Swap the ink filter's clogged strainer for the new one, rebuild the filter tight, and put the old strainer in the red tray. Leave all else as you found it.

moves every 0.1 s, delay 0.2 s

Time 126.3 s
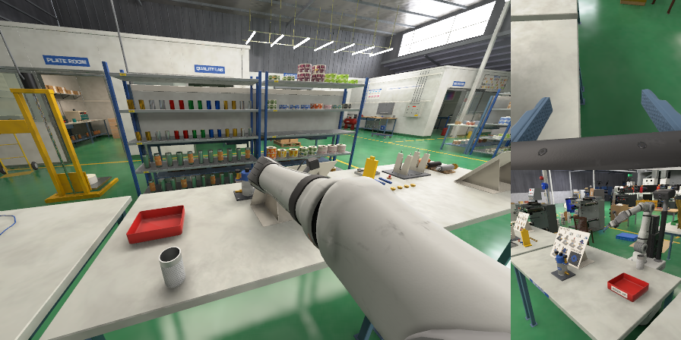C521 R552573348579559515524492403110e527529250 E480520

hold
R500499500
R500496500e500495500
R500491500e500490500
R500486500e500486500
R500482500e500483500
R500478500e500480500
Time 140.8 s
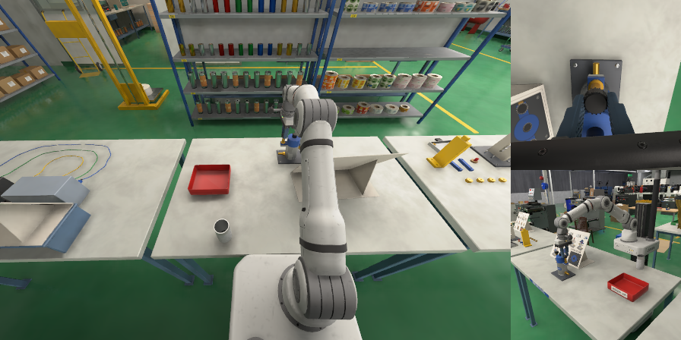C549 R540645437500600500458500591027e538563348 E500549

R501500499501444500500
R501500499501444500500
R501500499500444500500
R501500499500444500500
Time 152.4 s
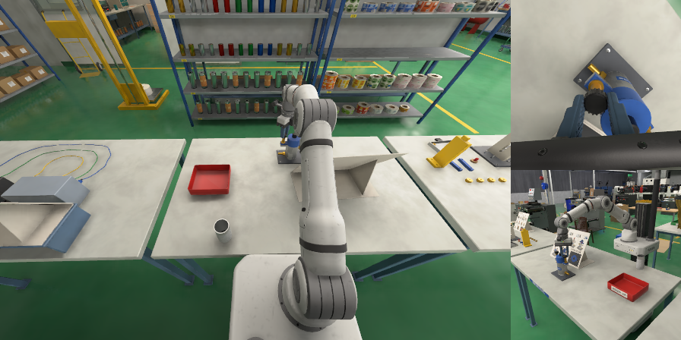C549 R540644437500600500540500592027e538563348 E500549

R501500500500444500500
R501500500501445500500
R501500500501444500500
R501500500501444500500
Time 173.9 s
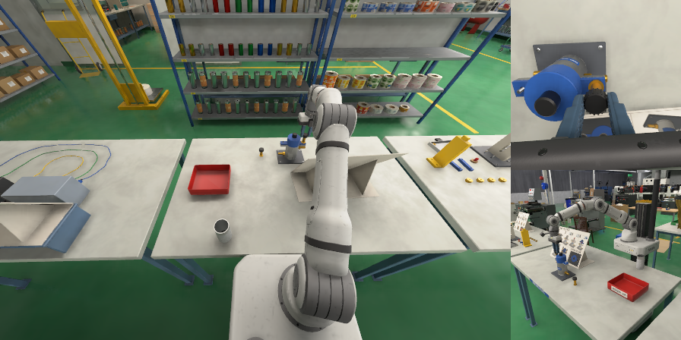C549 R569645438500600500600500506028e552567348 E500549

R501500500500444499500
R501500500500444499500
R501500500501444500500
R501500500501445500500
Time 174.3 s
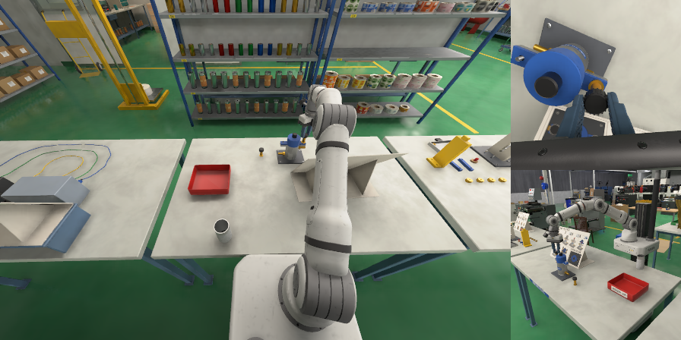C549 R569645438500600499569501572028e552567349 E500549

R501500500501445500500
R501500500501444500500
R501500500501444500500
R501500500501444500500
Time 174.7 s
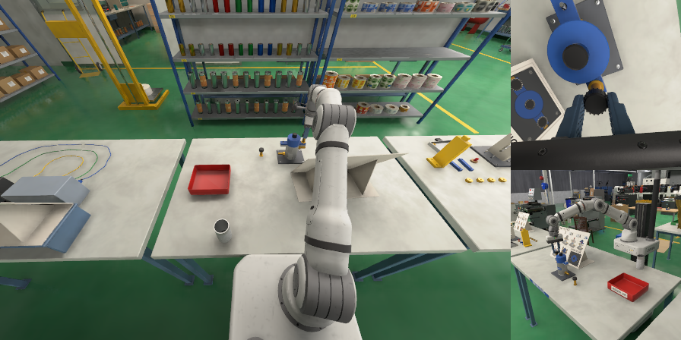C549 R569645438500600499505501600028e552567349 E500549

R501500499501444500500
R501500499501445500500
R501500499501445500500
R501500499501444500500
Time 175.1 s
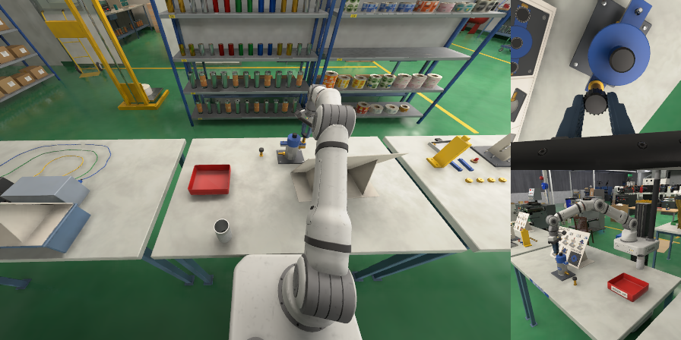C549 R569645437500600499423501563028e552567349 E500549

R501500499501444501500
R501500499501444501500
R501500499500445501500
R501500499500445500500
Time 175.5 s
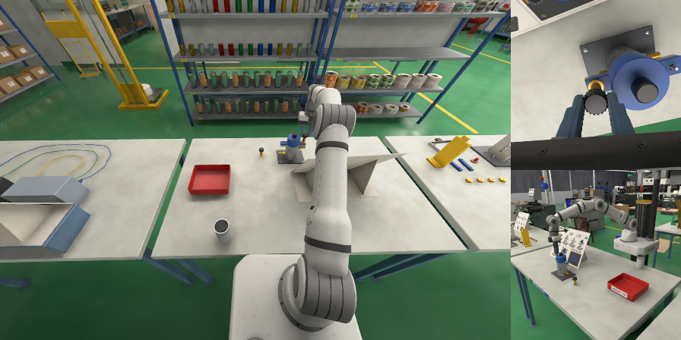C549 R569645438500600500401500486028e552567349 E500549

R501500499500444500500
R501500499500444500500
R501500499500445500500
R501500499500445500500
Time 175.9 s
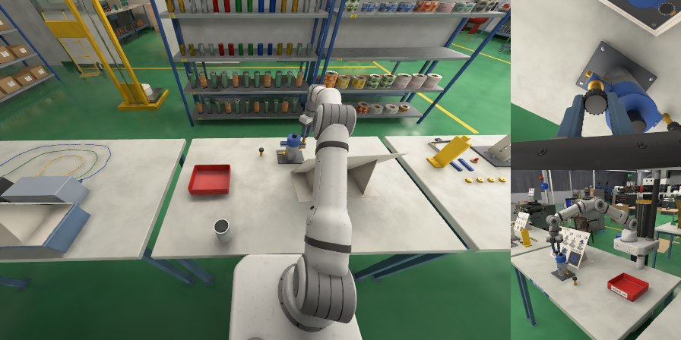C549 R569645438500600500435500424028e552567349 E500549

R501500499500444500500
R501500499500444500500
R501500499500444501500
R501500500500444501500
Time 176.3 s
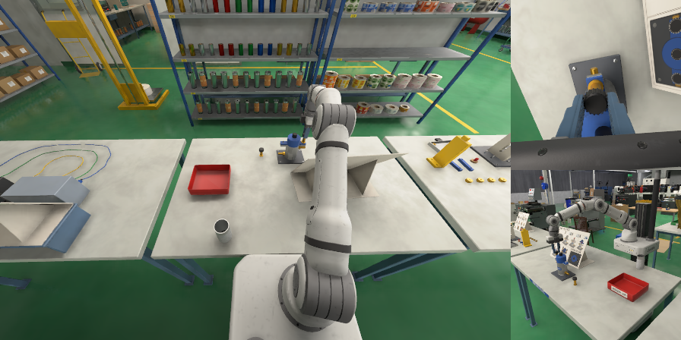C549 R569645438500600500512500401028e552567349 E500549

R501500500501444500500
R501500500501448500500
R501500500501468500500
R501500500500488500500
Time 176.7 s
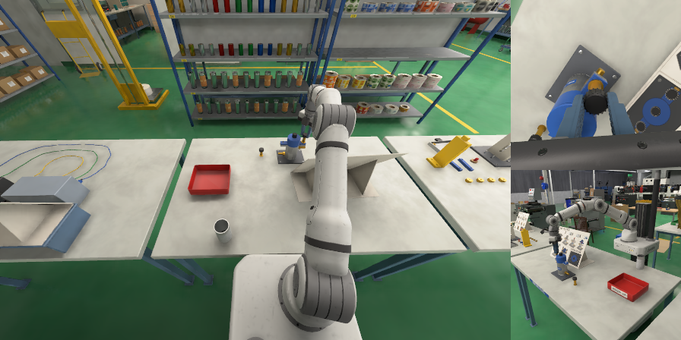C549 R569645438500600499586499448028e552567349 E500549

hold
hold
R501500500500524500515
R501500500500547500508
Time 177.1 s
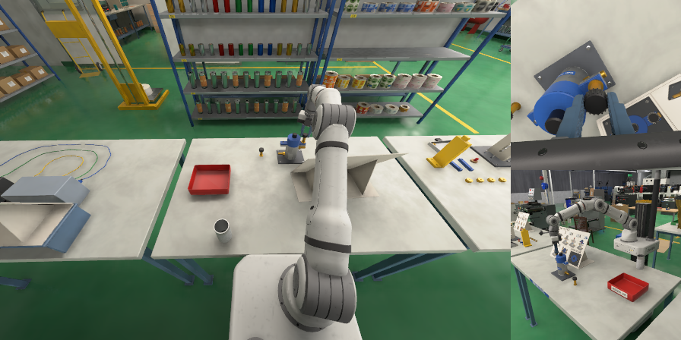C549 R569645438500600499591499458028e552567349 E500549

R501500500500556500500
R501500500500557500500
R500500499500556500500
R499499499500556500500
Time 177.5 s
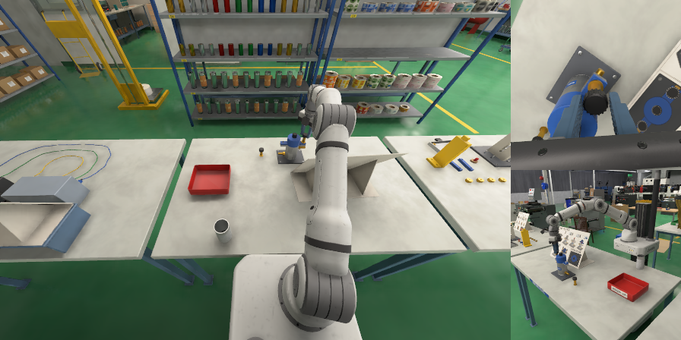C549 R569645438500600500548500412036e552567349 E500549

R500499500500556500500
R500499500500555500500
R500500500499555500500
R500500500499556500500
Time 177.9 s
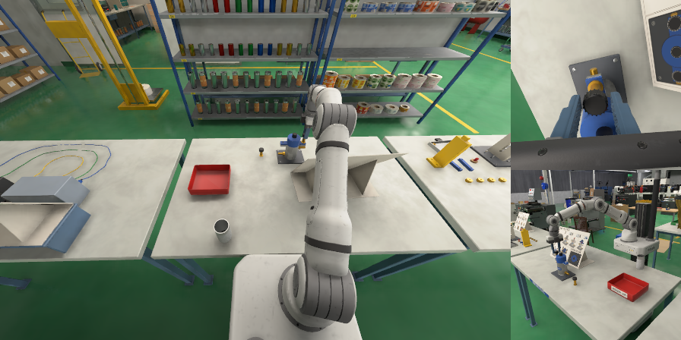C549 R569645438500600500467500405036e552566348 E500549

R500500500500556500500
R500500500500555500500
R499499499500555500500
R500500499500556500500
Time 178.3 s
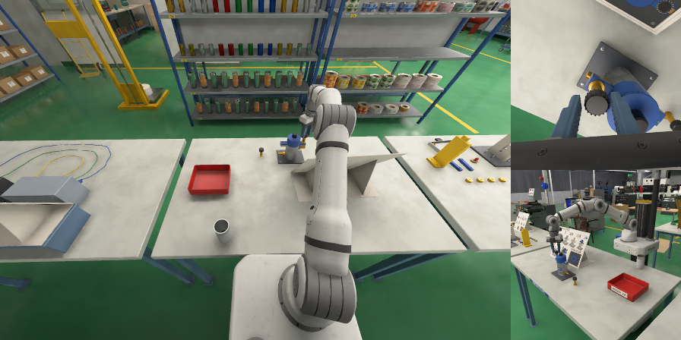C549 R569645438500600500408500460036e552567349 E500549

R500500500500556500500
R500499500500556500500
R500499500500556500500
R500500499500555501500
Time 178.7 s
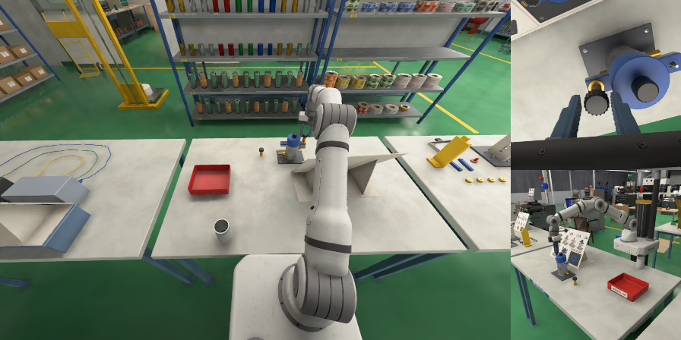C549 R569645438500600500408500540036e552567349 E500549

R500500499500555501500
R500500500499556500500
R500499500499556500500
R500500500500555500500
